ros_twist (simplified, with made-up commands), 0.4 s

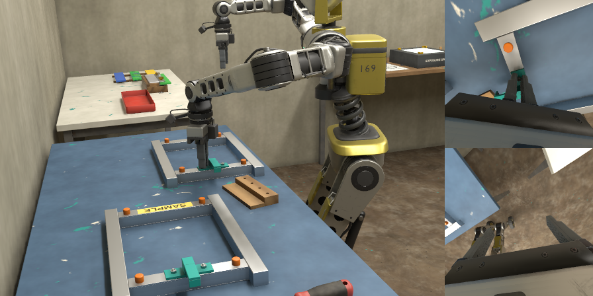R 403 -405 228, 0 0 -100, 0 -100 0, 110. L 415 273 48, 0 0 -100, -20 -98 0, 9. Base. Camera 221 1638 533, 10 -95 -31, -100 -9 -5

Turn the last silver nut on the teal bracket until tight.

right_twist: {linear: {x: 0.000, y: 0.000, z: 0.000}, angular: {x: 0.00, y: 0.00, z: 0.00}}
right_gripper: {position: 0.110}
left_twist: {linear: {x: 0.000, y: 0.000, z: 0.000}, angular: {x: 0.00, y: 0.00, z: 0.00}}
left_gripper: {position: 0.024}
cmd_vel: {linear: {x: 0.000, y: 0.000}, angular: {z: 0.000}}
